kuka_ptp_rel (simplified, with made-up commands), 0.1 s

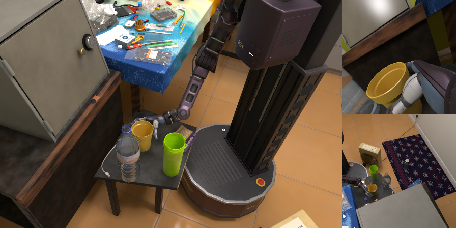R joints 5 16 -51 56 89 46 31, 457 -116 89, 80 50 -34, 53 -85 0, 81, tips 12 -29 92, 17 106 95, 3 107 94, -11 109 89, -25 104 72. Torso joints 572. Camera 698 609 1041, -31 -60 -73, -92 39 6

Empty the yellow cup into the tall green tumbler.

PTP_REL {A1 -1.87, A2 1.62, A3 1.70, A4 5.57, A5 2.48, A6 -0.67, A7 -4.55}
SET_thumb({thumb_x 0.0, thumb_y -0.5, thumb_z -1.1})
SET_little({little_x -0.6, little_y 1.1, little_z -0.5})
